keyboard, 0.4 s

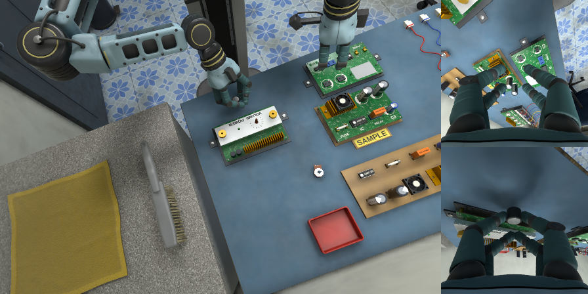R -36 616 351, 36 87 -35, 70 0 71, 17, tips 19 -17 131, 19 16 131, -19 6 128, -19 -6 127. L 187 503 385, 13 99 -3, 18 0 98, 28, tips 19 22 131, 19 -22 131, -19 -22 131, -19 22 131. Base. Camera 660, -14 93 33, 99 14 0

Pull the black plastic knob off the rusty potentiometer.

R> f12 s1 x15 thumb 0 -2 1 index 0 1 0 ring 0 -1 0
